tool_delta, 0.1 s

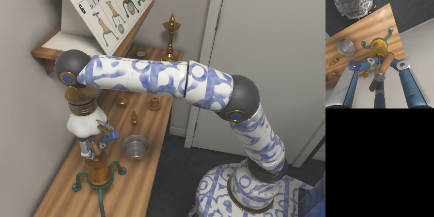R -157 533 393, 1 100 -3, -91 -1 -41, 8, tips 0 -13 147, 11 6 147, -10 6 147. Base. Camera 773, 3 69 72, 100 -5 0

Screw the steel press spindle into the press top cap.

R501500501500500499503t500498500i502501500m499501500 B500500500
